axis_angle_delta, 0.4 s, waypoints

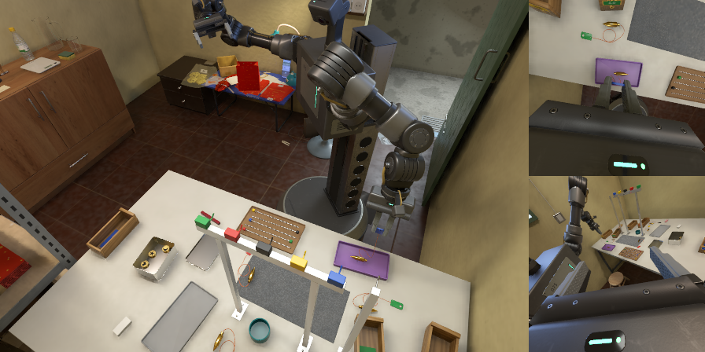R 470 -142 476, -11 97 -23, 99 8 -13, 110. L 156 653 204, 17 19 -97, 76 -66 0, 20. Base. Camera 560 1056 945, -14 -68 -72, -97 25 -5

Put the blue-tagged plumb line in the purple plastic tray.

right position: 0.0 -0.1 0.0
left position: 2.8 -2.8 -7.8; rotation: 0.91 0.28 0.31 0.2; gripper: 1.7
base: 0.0 0.0 0.0
